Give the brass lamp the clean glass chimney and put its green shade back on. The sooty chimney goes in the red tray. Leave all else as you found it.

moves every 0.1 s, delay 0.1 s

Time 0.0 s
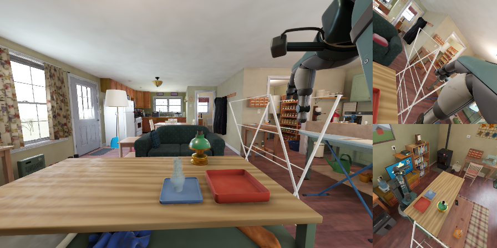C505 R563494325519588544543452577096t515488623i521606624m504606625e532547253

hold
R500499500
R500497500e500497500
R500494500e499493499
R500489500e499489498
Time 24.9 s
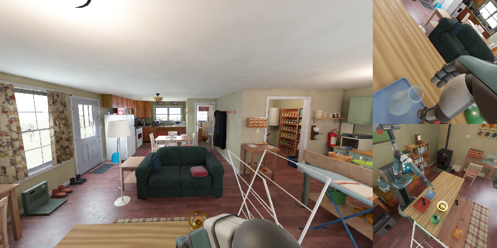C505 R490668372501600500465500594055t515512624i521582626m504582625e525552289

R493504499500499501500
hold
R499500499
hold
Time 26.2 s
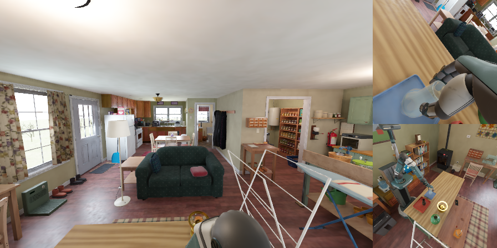C505 R488682372500600500464500593034t515522624i521571626m504572625e520557299

Rt501508498i500494498m500499499
Rt502520495i499488496m500497498
Rt503530490i499484494m500495496
Rt502527491i499483494m500493497
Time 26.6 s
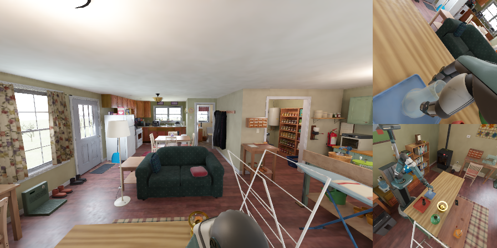C505 R487683372500600500464500593031t515523624i521568625m504569625e520558300

Rt502528491i499480494m501490497
hold
R500499500
R501490500
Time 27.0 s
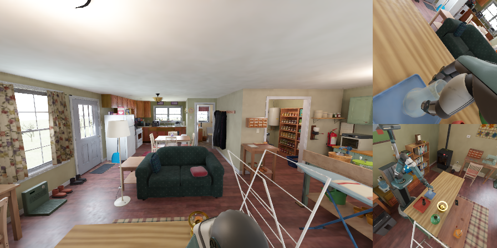C505 R487683372500600500464500593029t515525624i522568625m504569625e520558300

R501478502
R505464512500501500500
R510458523500503500500
R515460536500506500500
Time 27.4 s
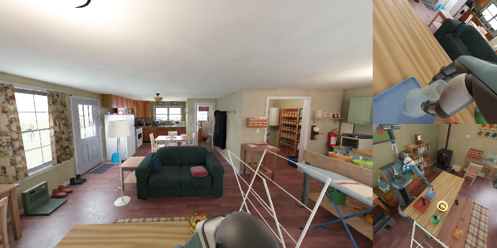C505 R488675373500600500465500593029t515524624i522568626m504569625e522555295

R518467544500507500500
R521473550500507500500
R523478552500507500500
R523481553500507500500t504528491
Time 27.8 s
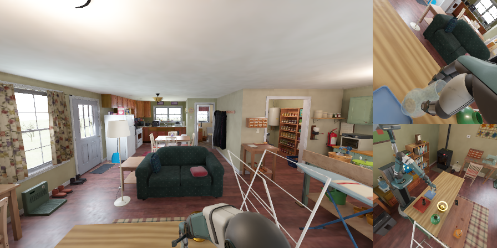C505 R496659393500600500474500597029t515524624i522568626m504569625e526556298

R523482553501506500500
R523483553501506500500
R524483553501506500500
R524484553501505500500
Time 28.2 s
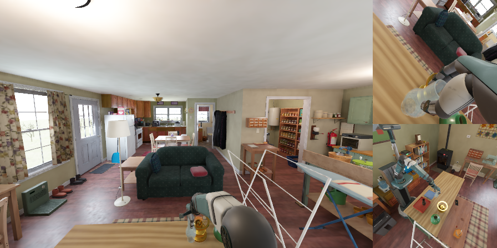C505 R505652415500600499484501599029t515524624i522568626m504569625e527563310

R523487553501505500500
R523493553501505500500
R522501550501504500500
R517516538501503500500
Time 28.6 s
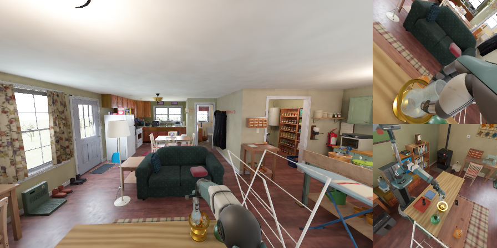C505 R514648434500600499490501599029t515524624i522568626m504569625e529572321

R510528523501502500500
R504530510
R502524503
R501514500
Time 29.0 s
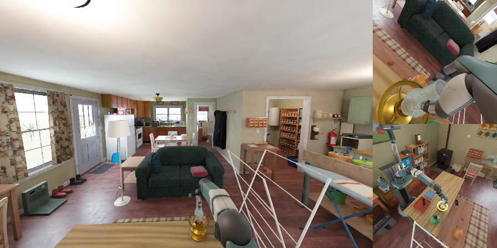C505 R519657445500600500493500600029t515524624i522568626m504569625e530584331

hold
hold
hold
hold
R499502500
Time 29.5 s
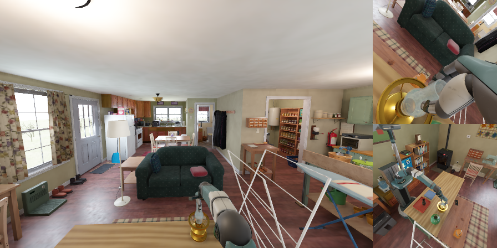C505 R519661445500600500493500600029t515524624i522568626m504569625e530585331

R499503500
R499504500
R500505500
R500507500
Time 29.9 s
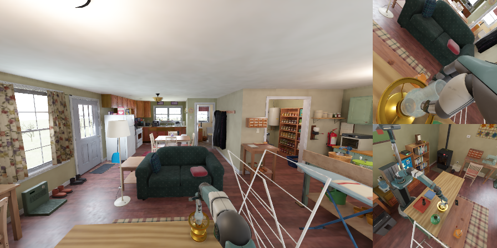C505 R518662445500600500493500600029t515524624i522568626m504569625e530585332

R500509500
R500511499
R500511499
R500508500
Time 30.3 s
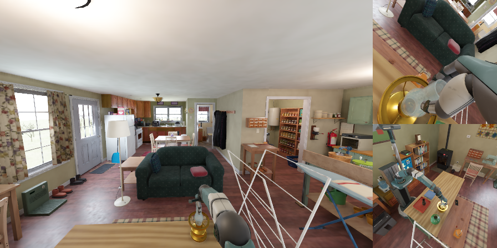C505 R518666445500600500493500600029t515524624i522568626m504569625e530587333

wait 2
Rt502515497i499490498m500495499
R500504500t501500500i500499500m500499500
Rt500498500i500502500m500502500
Rt500496500i500504500m500504500
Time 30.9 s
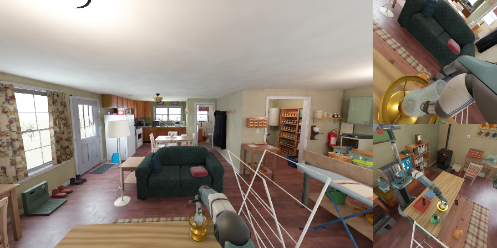C505 R518666445500600501493499600031t515522624i522568626m504569625e530587333

Rt500492500i500510500m500510500
Ri500510500m500509500
Rt500496500i500506500m500505500
Ri499501500
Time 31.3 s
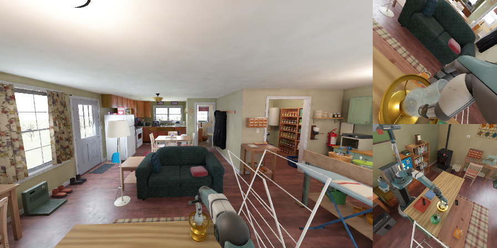C505 R518667445500600500493500600048t515515624i522578626m504579625e530587333

Rt500501500m500499500
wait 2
R500489500t500495500i500505499m500504500
R500478500t500495500
R501467500m500504500
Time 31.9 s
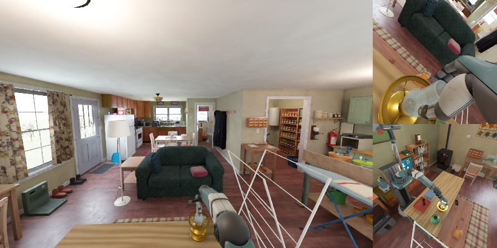C505 R518664445500600500493500600051t515514624i521580625m504580625e530587332

R504465500500501500500t500495500i500504500m500505500
R513473501500502500500t500493500i500507500m500508500
R523489500500504500500t500501500i500499500m501500500
R533508501500505500500t500502500i500497500m500497500
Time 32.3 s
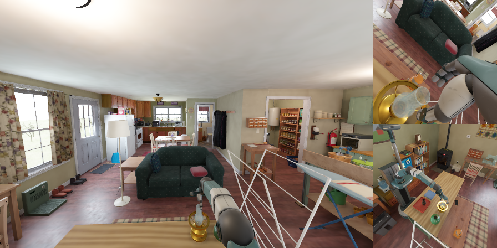C505 R522652445500600500495500600064t515507624i521587625m504587625e531583330

R540522501500506500500t500497500i500503500m500502500
R542532501500506500500i500505500
R542535501500506500500
R542537500500506500500
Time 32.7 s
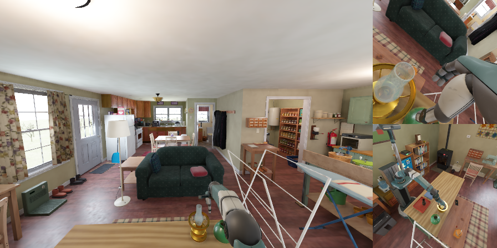C505 R538662445500600500503500600067t515506625i521588625m504588625e537584331

R542537500500506500500m500501500
R540536500500506500500
R537534501500506500500
R530527501500504500500
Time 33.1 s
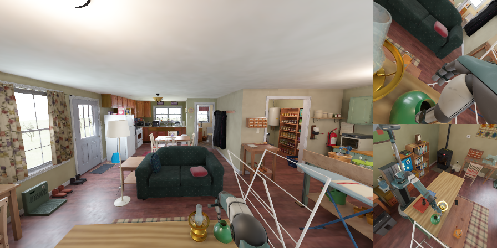C505 R554677445500600500512500599070t515504624i521589625m504589625e543591334

R521519500500503500500
R511509500
R504503499
hold
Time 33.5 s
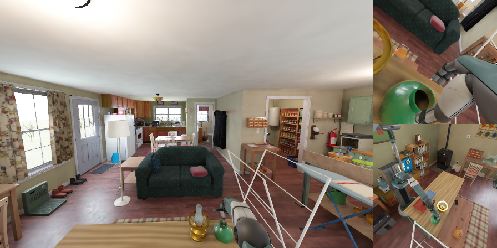C505 R561684446500600500516500599070t515504624i521589625m504589625e547596336

hold
hold
R500508500i500499500
R500516500t500505500i500496500m500498500
R500519500t500504500i500494500m500495500
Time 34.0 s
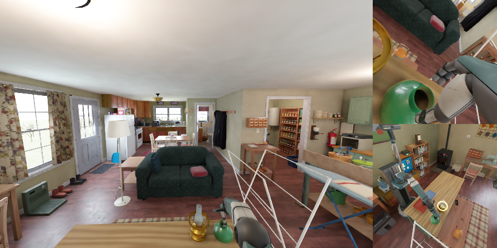C505 R561685445500600500516500599070t515504624i521589625m504589625e548596337

R500516500t500511500i500487500m500488500
R500510500t500511500i500487500m500488500
Rt500511500i500488500m500488500
Rt500501500i501500500m500492500
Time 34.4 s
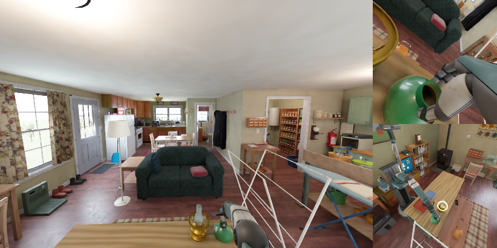C505 R561691445500600500516500599050t515513625i521578625m504579626e548600338

Rt501506499i500496499m500500499
Rt501515498i500492499m500499499
Rt501521496i499489498m500497498
Rt501519497i499489498
Rt501521496i499485497m500492498
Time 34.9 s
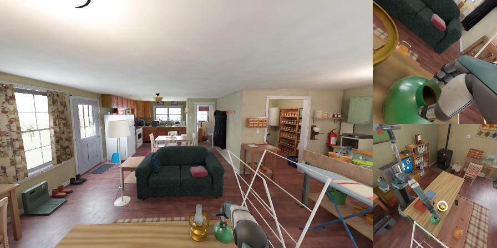C505 R561691445500600500516500599046t515515624i521576625m504577625e548600338

R500498500
R500490500
R500479500
R500464500
R499453499
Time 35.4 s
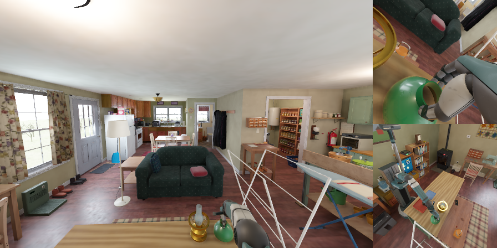C505 R561686445500600500516500599046t515515624i521576625m504576625e548596336

R496447500
R494446500500499500500
R491446500500498500500
R488447499500498500500
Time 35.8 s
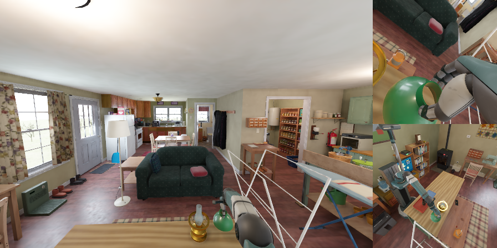C505 R560664445500600500515500599046t515515624i521576625m504576625e546587332

R484449499500497500500
R479450500500497500500
R471456500499496500500
R463462500500494500500
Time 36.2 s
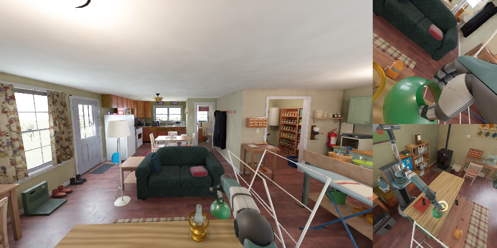C505 R554646445500600500512500599046t515515624i521576625m504576625e543582329

R456474499500493500500
R450484499500493500500
R448495499500492500500
R451501499500493500500
